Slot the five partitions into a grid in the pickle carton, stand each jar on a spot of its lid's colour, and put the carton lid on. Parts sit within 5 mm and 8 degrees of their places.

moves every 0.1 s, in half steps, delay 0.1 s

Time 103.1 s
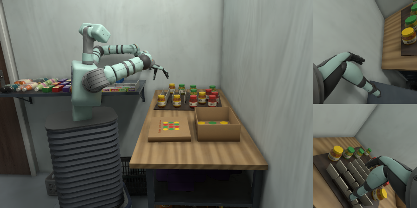C518 R504596693509600505600491502081t513490603i518589604m503590605e478553614 L475589758500600500422500437081t513510603i518411604m503410605e382547749

R500506467493526507500e495510508
R498500475495520503500e494504509
R499498484497512502500e495506508
hold
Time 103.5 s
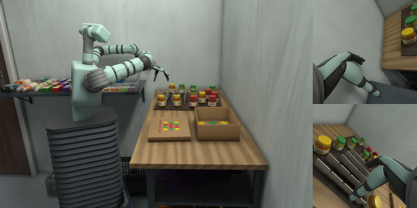C518 R505597686504600500599496483081t513490603i518589604m503590605e478554614 L475589758500600500422500437081t513510603i518411604m503410605e382547749

R497498495
hold
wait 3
R498496497
R497494495
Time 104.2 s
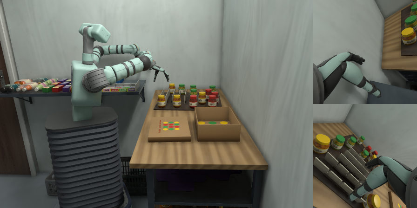C518 R505597686504600499598496483081t513490603i518589604m503590605e478554615 L475589758500600500422500437081t513510603i518411604m503410605e382547749

R496492493
R497494495
hold
hold
R498502497t500504501i500496501m500496500
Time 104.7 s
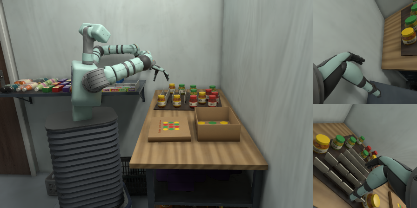C518 R505597686504600499598496483081t513490603i518589604m503590605e478554614 L475589758500600500422500437081t513510603i518411604m503410605e382547749

R498508497t500510501i500490501m500490500
R498512497500502500500t500511501i500488501m500488500
R498514497t500513500i500488500m500488500
R500518496t500511500i500489500m500488500
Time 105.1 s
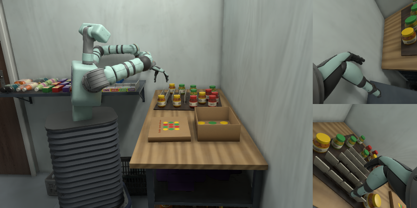C518 R504599686504600499598496482070t513498605i518580606m503581605e478555614 L475589758500600500422500437081t513510603i518411604m503410605e382547749

R500522496t500512500i500489500m500488500
R498524497t500513500i500489500m500488500
R498526497t500512500i500489500m500488500
R498526497t500510500i500495500m500490500
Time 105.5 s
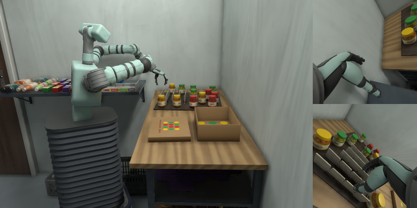C518 R505604686503600499598496482043t513512605i518566606m504567605e478558615 L475589758500600500422500437081t513510603i518411604m503410605e382547749

R498526497t500503500i500494500m500495500
R498522497t500503500i500496500m500497500
R498518497t500503499i500496499
R498516497t501513497i500491498m500495499
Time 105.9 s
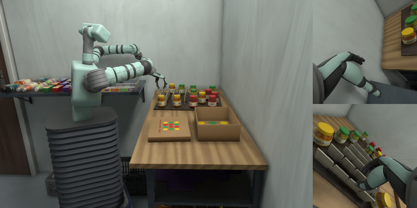C518 R505611686504600499598496482026t513520605i518558606m504558605e479562615 L475589758500600500422500437081t513510603i518411604m503410605e382547749

R498514497t500502500i500498500m500499500
R498512497t500508498i500494499m500497499
R498510497t499495501i500504501m500502500
R500508496
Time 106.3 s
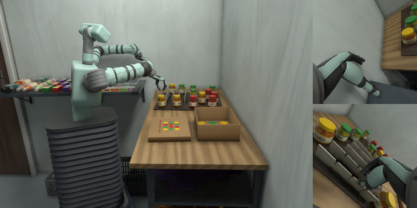C518 R504615686504600499598496482016t513526604i518553605m504555605e479564615 L475589758500600500422500437081t513510603i518411604m503410605e382547749

R500506496
hold
hold
hold
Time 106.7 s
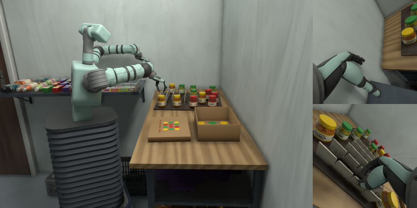C518 R505617685503600499598496482022t512522604i518556605m504557605e479565615 L475589758500600500422500437081t513510603i518411604m503410605e382547749

R497510499t500505500i500495500m500496500
R497524499503500501500
R499526498i500494500m500496500
R499520498t500504500i500494500m500495500
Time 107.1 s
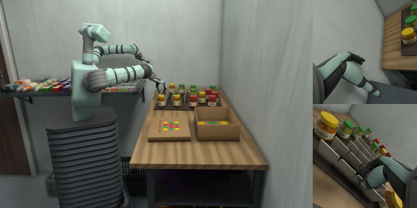C518 R504620686503600500598497482015t512526604i518553606m504554605e479567615 L475589758500600500422500437081t513510603i518411604m503410605e382547749

R496510498t500503500i500494500
Rt500503500i500494500m500495500
R498496497t500504500i500494499m500495500
Ri500495499m500495500
